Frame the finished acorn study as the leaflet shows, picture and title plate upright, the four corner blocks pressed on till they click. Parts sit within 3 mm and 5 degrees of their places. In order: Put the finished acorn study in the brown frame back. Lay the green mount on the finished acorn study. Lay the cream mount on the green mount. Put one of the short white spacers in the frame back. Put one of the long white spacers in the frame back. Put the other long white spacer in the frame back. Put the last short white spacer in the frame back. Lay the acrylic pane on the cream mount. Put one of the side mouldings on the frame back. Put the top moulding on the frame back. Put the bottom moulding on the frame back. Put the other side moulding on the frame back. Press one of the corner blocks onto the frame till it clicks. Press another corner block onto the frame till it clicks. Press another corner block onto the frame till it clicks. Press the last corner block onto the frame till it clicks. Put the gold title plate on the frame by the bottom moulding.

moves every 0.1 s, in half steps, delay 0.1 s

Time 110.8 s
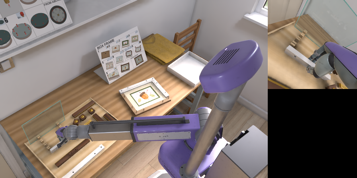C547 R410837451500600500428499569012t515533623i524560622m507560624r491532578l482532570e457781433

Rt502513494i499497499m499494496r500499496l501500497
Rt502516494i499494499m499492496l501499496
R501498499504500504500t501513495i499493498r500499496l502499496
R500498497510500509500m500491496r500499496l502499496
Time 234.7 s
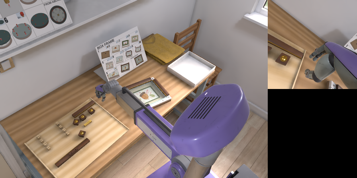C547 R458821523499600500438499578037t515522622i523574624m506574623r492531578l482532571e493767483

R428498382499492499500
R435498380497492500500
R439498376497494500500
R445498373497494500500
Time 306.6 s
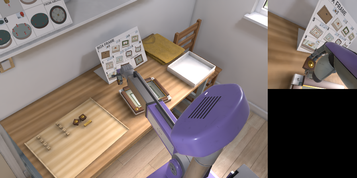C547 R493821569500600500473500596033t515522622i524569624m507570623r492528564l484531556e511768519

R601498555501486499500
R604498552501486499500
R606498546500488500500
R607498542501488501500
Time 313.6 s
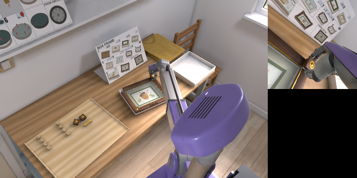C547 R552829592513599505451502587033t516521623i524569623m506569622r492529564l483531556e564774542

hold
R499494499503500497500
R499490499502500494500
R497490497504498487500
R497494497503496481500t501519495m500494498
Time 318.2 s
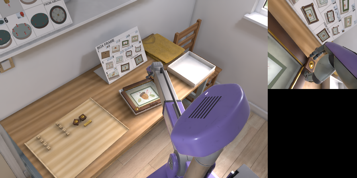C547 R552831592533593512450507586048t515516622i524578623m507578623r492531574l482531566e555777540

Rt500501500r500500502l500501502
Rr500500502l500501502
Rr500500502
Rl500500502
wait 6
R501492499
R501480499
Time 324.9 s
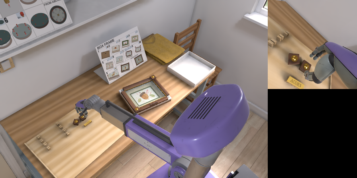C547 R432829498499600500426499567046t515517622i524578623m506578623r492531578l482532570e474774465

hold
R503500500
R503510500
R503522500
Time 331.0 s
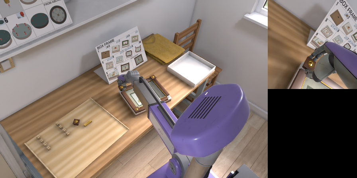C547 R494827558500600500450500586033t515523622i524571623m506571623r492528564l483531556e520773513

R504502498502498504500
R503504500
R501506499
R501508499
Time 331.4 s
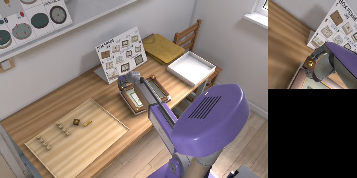C547 R494828559498600501449498586033t515523622i524571623m506571623r492528564l483531556e522774513

R501510499
R501508499
R501506499
R501508499
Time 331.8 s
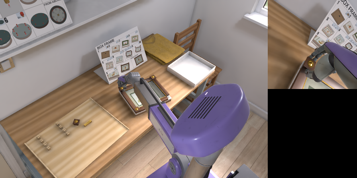C547 R494830558498600501449498586033t515523622i524571623m506571623r492528564l483531556e522776513

R501506499
hold
R501498499
hold
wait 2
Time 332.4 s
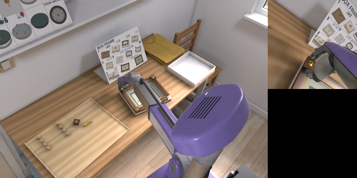C547 R494831558498600501449498586033t515523622i524571623m506571623r492528564l483531556e522776513

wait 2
Rt501509498i499496499m500494498
Rt500501500i500499500m500499500r500500499
Rt500499500i500501500m500501500r500500501
Rr499500500
R501498499t500499500i500501500m500501500r500500499
Rt500499500i500501500m500501500r500500499
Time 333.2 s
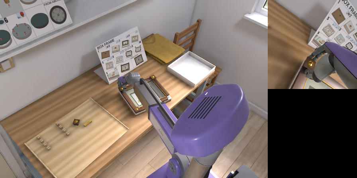C547 R494831558498600501449498586036t515521622i524573623m506572623r492528565l483531557e522776513

Rt500495500i500504500m500504500
Rt500494500i500505500m500506500r500500503l500500506
Rr499502509l500500505
Rt500498500m500502500l499501509
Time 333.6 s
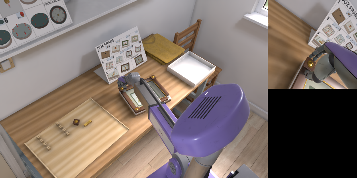C547 R494831558498600501449498586043t515518622i524576623m506576623r492528565l483531557e522776513

Rr499501505l500500505
Rt500501500r500501505l499502507
Rr500501503l500501502
Rr500501503l500501502
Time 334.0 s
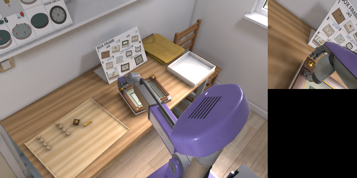C547 R494831558498600501449498586048t515516622i524578623m506578623r491530575l482531566e522776513

R501490499l500500503
R501474499t500501500
R506468490500500497500
R512478471
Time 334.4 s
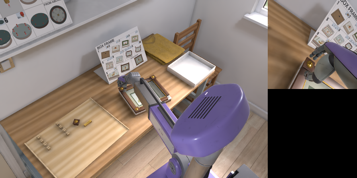C547 R494829558498600501449498586047t515516622i524578623m506578623r491531578l482532569e522775513

R516492464499500499500
R512504471499500499500
R509514484
R504516493
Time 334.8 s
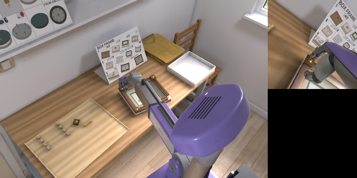C547 R497827553500600501449499586046t515517622i524578623m506578623r491531578l482532570e523772507

R503516497
R501520499
R501522499
hold
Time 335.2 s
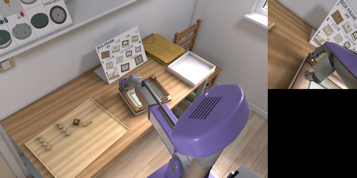C547 R497829552499600502449498586046t515517622i524578623m506579623r491531578l482532570e524774506

hold
R501498499
R496478496
R468460490496506499500
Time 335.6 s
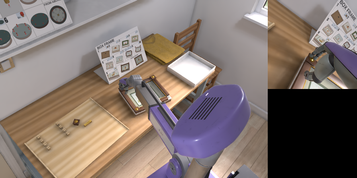C547 R497829552499600502449498586046t515517622i524578623m506578623r491531578l482532570e524775506

R432450480497514500500
R402464466499522499500
R381486453499526499500
R378496442500526500500
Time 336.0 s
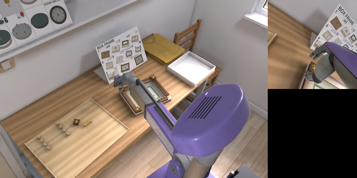C547 R485821548500600500456500590046t515517622i524578623m506578623r491531578l482532570e512768502

R377498433501528501500
R384498423501528501500
R389498417500528500500
R397498408500526500500
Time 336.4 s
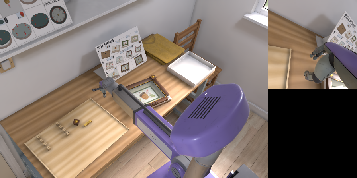C547 R461821535500600501475499597046t515517622i524578623m506578623r491531578l482532570e486768489

R401498404499526501500
R409498398499526501500
R416496393500526500500
R424498387500526500500
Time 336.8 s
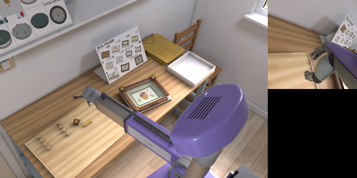C547 R440821515500600500493500600046t515517622i524578623m506578623r491531578l482532570e465768471

R431500388499524501500
R448514405499520501500
R463528427500514500500
R482538460
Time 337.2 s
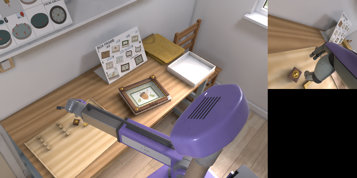C547 R426822493500600501510499599046t515517622i524578623m506578623r491531578l482532570e448769452

R495538485497502500500
R503524500
hold
hold
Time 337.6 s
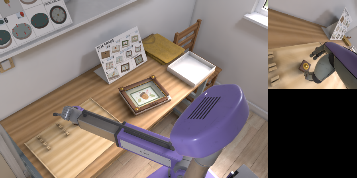C547 R423829488500600500514500599046t515517622i524578623m506578623r491531578l482532570e445775448

hold
hold
hold
R504498501
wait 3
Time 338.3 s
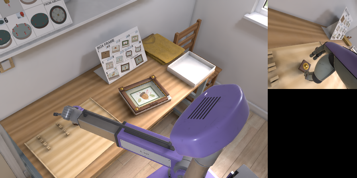C547 R424829488500600500513500599046t515517622i524578623m506578623r491531578l482532570e445775448

R503510500
R503522500
R503530500
R503530500
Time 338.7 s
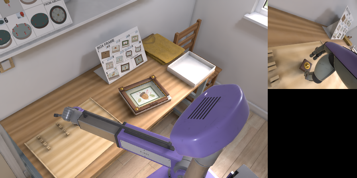C547 R424833488500600500513500599046t515517622i524578623m506578623r491531578l482532570e445777448

R501524499
R501520499
hold
R503502500
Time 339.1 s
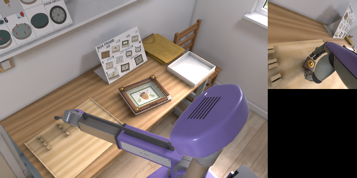C547 R424838488500600500513500599046t515517622i524578623m506578623r491531578l482532570e445782448

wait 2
Rt500502500i500496500m500495500
Rt500504500i500495500m500494500
Ri500495500m500494500
Rt500504500i500494500m500493500
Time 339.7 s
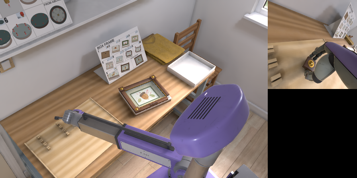C547 R424838488500600500513500599041t515518622i524575623m506574623r491531578l482532570e445782448

Rt500504500i500494500m500494500
Rt500499500i500494500m500498499
Rt500504499i500498500m500497499
Rt501512497i499496499m500494498r500499497l501500499
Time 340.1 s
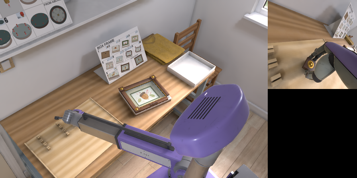C547 R424838488500600500513500599035t515519623i524570623m506570624r491531578l482532570e445782448

Rt502519495i499494498m500491497r500499496l502499496
Rt502519495i499492498r500499496
R503488500i499491499m499490497r500499496l502499496
R503470500i499491499r500499496l501499496
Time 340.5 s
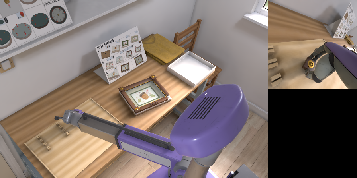C547 R424838488500600500513500599033t515521622i524570623m507569623r492530575l483531566e445782448

R504444504r500499496l501499496
R509420511m500490497r500499496l501499496
R523422531500496500500r500499496l501500497
R543446560500492500500r500499496
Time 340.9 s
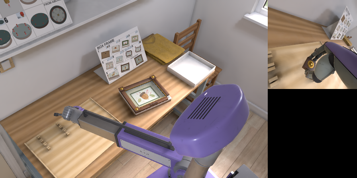C547 R424828489500600500513500599033t515521622i524569623m506569623r492529571l484530562e446773449

R559474582500490500500r500499496l500501499
R566490588500490500500
R571496585501490501500r500500496l500501499
R576498583501488501500
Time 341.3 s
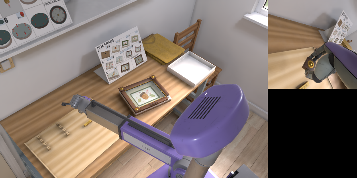C547 R434821504500600500507500600033t515521622i524569623m506569623r492528568l484530559e456767461

R580496579501488501500
R582496576500490500500
R586498574501490499500
R589498571503488500500
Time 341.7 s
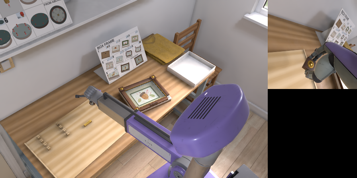C547 R450821521500600500499500600033t515521622i524569623m506569623r492528566l483531558e472767475

R593498567501488501500
R594496563501490501500
R597498557500490500500
R598498552501488499500
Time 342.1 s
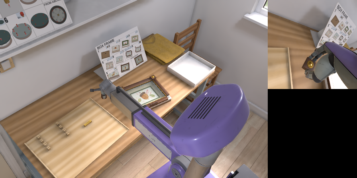C547 R467821535500600500491500600033t515521622i524569623m506569623r492528566l483531558e489767488

R602498551501488499500
R605498545500488500500
R607498539500490500500
R608498535501490501500
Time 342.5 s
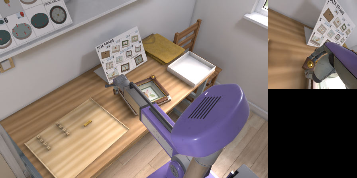C547 R488821546500600500482500598033t515521622i524569623m506569623r492528566l483531558e508767497

R607498531501488501500
R609498525501488499500
R610498521501488499500
R610498515500488500500
